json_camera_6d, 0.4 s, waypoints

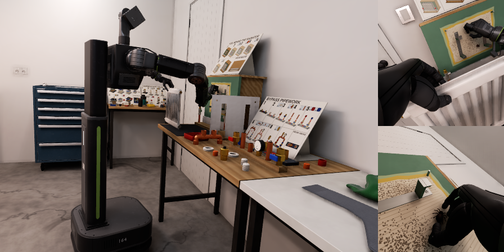R 205 -241 1769, 81 7 58, -14 -94 31, 20, tips 13 17 90, 14 62 92, 5 37 62, -8 34 56, -18 33 50. L -146 -273 1880, 29 94 -16, -92 23 -31, 17, tips 13 -24 104, 18 -55 105, 3 -54 105, -11 -53 102, -23 -54 92. Base. Camera 1078, 7 -99 -16
{"right": {"position": [0.205, -0.241, 1.769], "rotation": [-0.567, 0.333, 0.754, -0.144, -0.941, 0.307], "gripper": 0.020, "thumb": [0.013, 0.017, 0.090], "index": [0.014, 0.062, 0.092], "middle": [0.005, 0.037, 0.062], "ring": [-0.008, 0.034, 0.056], "little": [-0.018, 0.033, 0.050]}, "left": {"position": [-0.146, -0.273, 1.880], "rotation": [0.254, -0.233, -0.939, -0.922, 0.233, -0.308], "gripper": 0.017, "thumb": [0.013, -0.024, 0.104], "index": [0.018, -0.055, 0.105], "middle": [0.003, -0.054, 0.105], "ring": [-0.011, -0.053, 0.102], "little": [-0.023, -0.054, 0.092]}, "base": [0.000, 0.000, 0.000]}

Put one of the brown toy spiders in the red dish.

{"right": {"position": [0.211, -0.241, 1.772], "rotation": [-0.567, 0.330, 0.755, -0.138, -0.941, 0.308], "gripper": 0.019, "thumb": [0.014, 0.017, 0.090], "index": [0.013, 0.062, 0.092], "middle": [0.005, 0.037, 0.062], "ring": [-0.008, 0.034, 0.056], "little": [-0.018, 0.033, 0.050]}, "left": {"position": [-0.146, -0.275, 1.879], "rotation": [0.256, -0.232, -0.938, -0.921, 0.236, -0.309], "gripper": 0.002, "thumb": [0.015, -0.047, 0.095], "index": [0.017, -0.046, 0.102], "middle": [0.004, -0.049, 0.103], "ring": [-0.010, -0.050, 0.101], "little": [-0.023, -0.053, 0.091]}, "base": [0.000, 0.000, 0.000]}
